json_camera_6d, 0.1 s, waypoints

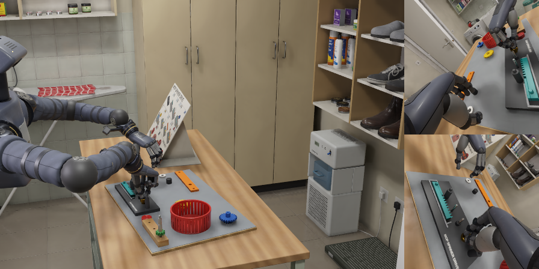R -205 209 1780, 2 95 32, 49 -29 82, 0, tips 15 41 125, 24 51 126, 6 51 125, -10 40 66, -22 39 60. L -210 118 1988, 22 96 17, -80 8 59, 45, tips 15 -17 124, 21 -77 126, 4 -77 125, -12 -78 122, -27 -80 109. Base. Camera 828, -1 -95 -32
{"right": {"position": [-0.205, 0.209, 1.780], "rotation": [-0.874, -0.144, 0.464, 0.485, -0.292, 0.824], "gripper": 0.000, "thumb": [0.015, 0.041, 0.125], "index": [0.024, 0.051, 0.126], "middle": [0.006, 0.051, 0.125], "ring": [-0.010, 0.040, 0.066], "little": [-0.022, 0.039, 0.060]}, "left": {"position": [-0.210, 0.118, 1.988], "rotation": [-0.557, 0.272, -0.785, -0.800, 0.077, 0.595], "gripper": 0.045, "thumb": [0.015, -0.017, 0.124], "index": [0.021, -0.077, 0.126], "middle": [0.004, -0.077, 0.125], "ring": [-0.012, -0.078, 0.122], "little": [-0.027, -0.080, 0.109]}, "base": [0.000, 0.000, 0.000]}

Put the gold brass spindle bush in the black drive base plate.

{"right": {"position": [-0.205, 0.219, 1.783], "rotation": [-0.874, -0.144, 0.464, 0.486, -0.292, 0.824], "gripper": 0.000, "thumb": [0.016, 0.054, 0.120], "index": [0.022, 0.044, 0.122], "middle": [0.006, 0.044, 0.122], "ring": [-0.010, 0.040, 0.064], "little": [-0.021, 0.039, 0.057]}, "left": {"position": [-0.210, 0.118, 1.989], "rotation": [-0.557, 0.277, -0.783, -0.798, 0.083, 0.597], "gripper": 0.045, "thumb": [0.015, -0.016, 0.124], "index": [0.021, -0.077, 0.126], "middle": [0.004, -0.077, 0.125], "ring": [-0.012, -0.078, 0.122], "little": [-0.027, -0.080, 0.109]}, "base": [0.000, 0.000, -0.001]}
